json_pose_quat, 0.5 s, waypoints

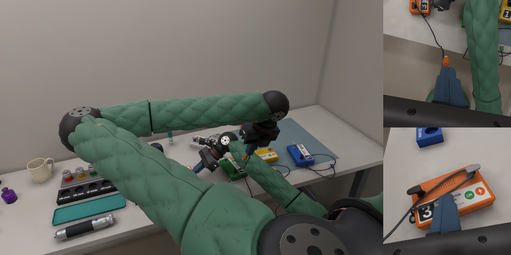R 797 231 43, 1 80 -60, 100 -1 0, 0. L 580 73 279, 30 15 -94, 3 -99 -15, 0. Camera -66 406 845, 82 -18 -54, -26 -96 -8
{"right": {"position": [0.797, 0.231, 0.043], "rotation": [0.313, -0.635, -0.631, -0.318], "gripper": 0.000}, "left": {"position": [0.580, 0.073, 0.279], "rotation": [0.077, -0.985, -0.005, -0.153], "gripper": 0.000}}

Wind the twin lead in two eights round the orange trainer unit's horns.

{"right": {"position": [0.797, 0.231, 0.034], "rotation": [0.310, -0.638, -0.633, -0.311]}, "left": {"position": [0.579, 0.072, 0.251], "rotation": [0.076, -0.985, -0.005, -0.153]}}
